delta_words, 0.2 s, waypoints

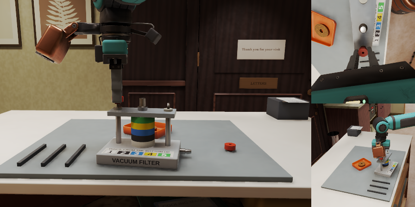R -87 82 571, 0 100 0, 8 0 -100, 25. Base. Camera 231, 0 17 99, 100 0 0

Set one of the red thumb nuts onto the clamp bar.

R down 6 cw 1 close 25 B501500500
